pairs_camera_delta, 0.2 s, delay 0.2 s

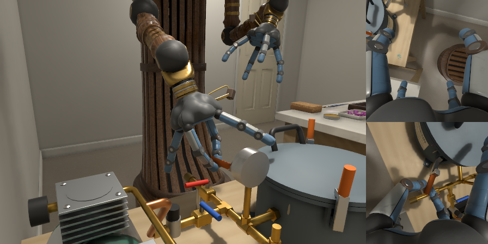R 80 101 627, 38 92 2, -48 22 -85, 6, tips 0 -13 179, 146 0 158, -1 13 179, -146 0 158. L 265 -205 965, -37 92 -9, -93 -37 4, 195, tips 0 110 179, 110 0 179, 0 -110 179, -110 0 179. Camera 1011, 1 -97 -26

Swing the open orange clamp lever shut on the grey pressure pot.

R: position x=+17 y=-37 z=-14 rotation rx=+0.1 ry=+0.0 rz=+0.0 grip=-6 thumb thumb_x=+0 thumb_y=+2 thumb_z=+0 index index_x=+0 index_y=+0 index_z=+0 middle middle_x=+1 middle_y=-2 middle_z=+0 ring ring_x=+0 ring_y=+0 ring_z=+0 | L: position x=+0 y=+0 z=+0 rotation rx=-0.1 ry=+0.0 rz=+0.0
